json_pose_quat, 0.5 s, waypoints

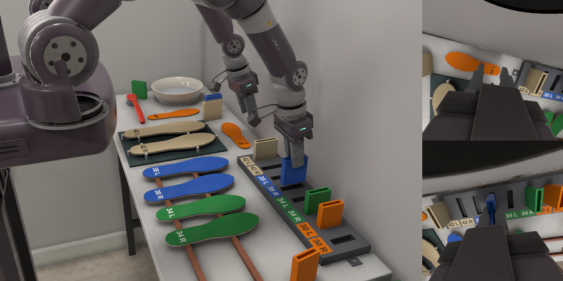R 554 -114 101, 17 -1 -99, 1 -100 1, 15. L 564 180 106, 29 2 -96, 7 -100 0, 38. Base. Camera 75 -867 598, 30 84 -46, 94 -33 0
{"right": {"position": [0.554, -0.114, 0.101], "rotation": [0.004, 0.996, 0.004, 0.086], "gripper": 0.015}, "left": {"position": [0.564, 0.180, 0.106], "rotation": [0.005, -0.988, -0.034, -0.148], "gripper": 0.038}, "base": [0.000, 0.000, 0.000]}

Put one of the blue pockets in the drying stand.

{"right": {"position": [0.554, -0.113, 0.100], "rotation": [0.003, 0.996, -0.001, 0.086], "gripper": 0.011}, "left": {"position": [0.512, 0.375, 0.097], "rotation": [0.006, -0.994, -0.051, -0.093]}}
